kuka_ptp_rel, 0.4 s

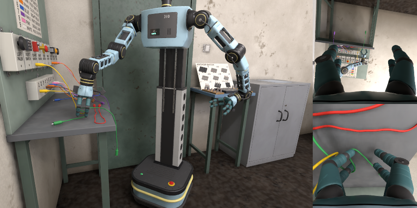R joints 42 -1 -19 38 2 -73 -30, 594 -191 851, 15 -14 -98, 71 71 0, 41, tips 18 -29 131, 19 28 131, -19 28 131, -19 -31 131. L joints -14 50 -117 43 66 98 -97, 3 366 813, 64 -67 -39, 68 72 -13, 112, tips 19 66 131, 19 -66 131, -19 -66 131, -19 66 131. Torso joints 850. Base. Camera 1189 480 1101, -88 -41 -24, -43 90 2

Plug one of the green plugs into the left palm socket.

R: PTP_REL {A1 0.19, A2 0.18, A3 0.54, A4 0.44, A5 0.83, A6 -0.87, A7 -0.78}
R: GRIP(40.3)
R: SET_ring({ring_x 0.0, ring_y 1.8, ring_z -0.1})
L: PTP_REL {A1 0.06, A2 0.06, A3 -0.01, A4 0.11, A5 -0.02, A6 -0.06, A7 -0.01}
